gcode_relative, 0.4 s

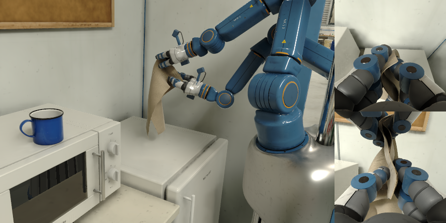R 429 356 1175, 55 79 27, 80 -59 8, 0, tips 0 -11 118, 15 12 121, -15 10 120. L 445 401 1249, 65 64 -42, 73 -68 9, 0, tips 0 5 116, 19 -7 119, -17 -10 120. Camera -715 722 1426, 91 -27 -31, -27 -96 5

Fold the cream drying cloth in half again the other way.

T1 G91 G1 X-12.7 Y-8.8 Z4.0 A-8.2 B8.6 C-2.7 S0.0
T2 G91 G1 X1.4 Y-1.1 Z-6.7 A-7.4 B8.5 C-1.5 S0.0
